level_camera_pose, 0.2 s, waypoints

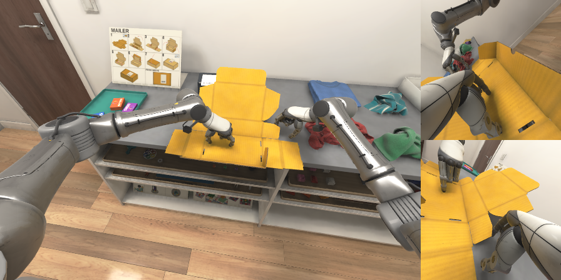R 312 557 596, -11 99 12, -65 -16 74, 35, tips 13 15 134, 17 86 135, 7 47 81, -11 44 71. L 41 573 536, 4 99 15, -99 1 15, 47, tips 11 -7 134, 16 -92 135, 7 -47 79, -11 -44 70. Base. Head 9 46. Camera 591, 0 72 70, 100 0 0
R578639399489599512435484574035t500500500i500500500m500500500r500500500 L510643384504599515401501515047t500500500i500500500m500500500r500500500 B500500500 E500500

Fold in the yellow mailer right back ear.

R575635393488599511435484574035i500499500 L510647384507599513401505515044t500497501
